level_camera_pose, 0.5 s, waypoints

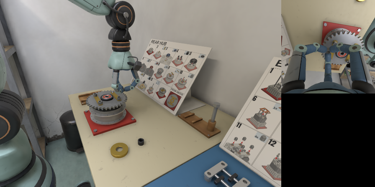R -64 229 509, 0 100 -1, -99 0 -15, 9, tips 0 -12 132, 11 6 132, -11 6 132. Base. Camera 345, 0 42 91, 100 -1 0
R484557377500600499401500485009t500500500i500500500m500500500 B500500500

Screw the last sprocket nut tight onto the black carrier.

R472559388499600500412500452000t500502499i495497496m504498498
